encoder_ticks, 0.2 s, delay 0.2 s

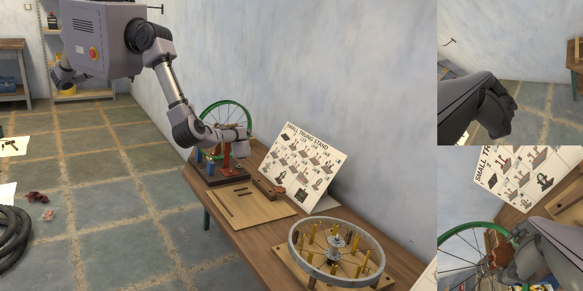R joints -16 38 93 106 -32 47, 440 -332 222, 44 90 1, 67 -32 -67, 69, tips 16 6 125, 24 90 125, 5 90 125, -11 40 66, -27 38 59. L joints -5 39 126 17 -86 42, 440 420 362, 0 0 -100, -93 -37 0, 0, tips 21 -44 81, 20 -47 125, 5 -44 74, -11 -40 66, -27 -38 60. Torso joints 677. Base. Camera -774 -1124 871, 73 54 -42, 61 -79 6
1862,2486,3110,3251,1679,2588,69,16,6,125,24,90,125,5,90,125,-11,40,66,-27,38,59,1992,2491,3487,2244,1074,2520,0,21,-44,81,20,-47,125,5,-44,74,-11,-40,66,-27,-38,60,677,0,0,2048

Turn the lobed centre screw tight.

1868,2469,3118,3210,1677,2616,61,15,8,125,24,83,125,5,83,125,-11,40,65,-27,38,60,1992,2492,3487,2244,1074,2521,0,21,-44,81,20,-48,125,5,-43,75,-11,-40,66,-27,-37,60,677,0,0,2048
